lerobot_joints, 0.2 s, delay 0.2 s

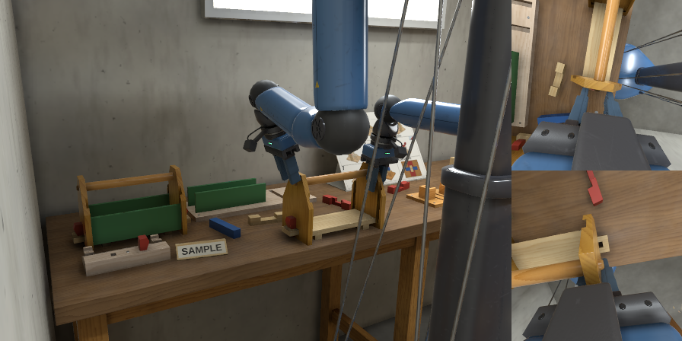R joints -19 -19 113 -2 -86 18, 336 -135 117, 14 1 -99, 3 -100 0, 18. L joints -1 -14 117 20 -101 -82, 351 133 172, 2 -34 -94, -100 -4 0, 31. Torso joints 845. Base. Camera -584 664 457, 88 -41 -24, -42 -91 0
{"right_j1.pos": -19.4, "right_j2.pos": -18.7, "right_j3.pos": 112.7, "right_j4.pos": -2.2, "right_j5.pos": -86.1, "right_j6.pos": 17.6, "right_grip.pos": 20, "left_j1.pos": -1.4, "left_j2.pos": -13.9, "left_j3.pos": 116.7, "left_j4.pos": 20.3, "left_j5.pos": -100.5, "left_j6.pos": -82.4, "left_grip.pos": 34, "t1.pos": 845.0, "forward.pos": 0.0, "left.pos": 0.0, "turn_left.pos": 0.0}

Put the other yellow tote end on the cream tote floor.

{"right_j1.pos": -20.0, "right_j2.pos": -19.6, "right_j3.pos": 115.3, "right_j4.pos": -2.3, "right_j5.pos": -87.9, "right_j6.pos": 17.9, "right_grip.pos": 46, "left_j1.pos": 3.3, "left_j2.pos": -13.1, "left_j3.pos": 121.3, "left_j4.pos": 20.8, "left_j5.pos": -107.4, "left_j6.pos": -84.8, "left_grip.pos": 34, "t1.pos": 845.0, "forward.pos": 0.1, "left.pos": 0.0, "turn_left.pos": 0.0}
